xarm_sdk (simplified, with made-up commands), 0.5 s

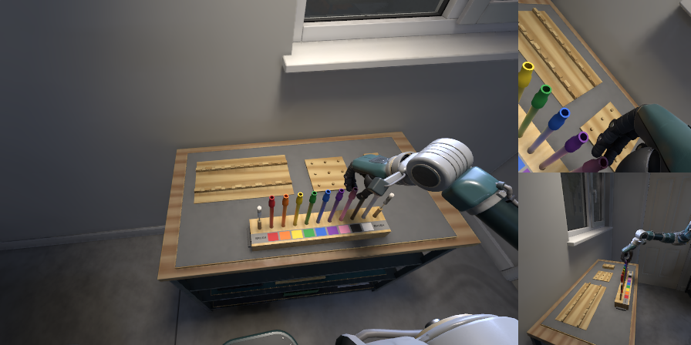R 409 -323 212, -4 -2 -100, 97 25 -5, 14, tips 15 31 125, 24 61 125, 7 60 126, -10 40 66, -21 39 59. Base. Head -10 52. Camera 125 -19 715, 61 -10 -79, -17 -98 0
arm.set_servo_cartesian([409.1, -322.6, 212.1, -177.4, 0.2, 104.6])
arm.set_gripper_position(125)
arm.move_thumb(15.1, 31.4, 124.6)
arm.move_index(24.0, 61.0, 125.3)
arm.move_middle(6.6, 60.2, 125.6)
arm.move_ring(-9.8, 40.0, 66.2)
arm.move_little(-21.1, 38.8, 59.4)
base.move(0.0, 0.0, 0.0)
head.move(-10.1, 52.0)

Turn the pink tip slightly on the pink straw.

arm.set_servo_cartesian([409.2, -322.5, 212.1, -177.3, 0.3, 104.7])
arm.set_gripper_position(0)
arm.move_thumb(15.1, 38.4, 123.9)
arm.move_index(23.3, 55.4, 125.7)
arm.move_middle(6.6, 53.3, 125.0)
arm.move_ring(-9.9, 40.6, 65.4)
arm.move_little(-20.7, 38.8, 59.4)
base.move(0.0, -0.1, 0.0)
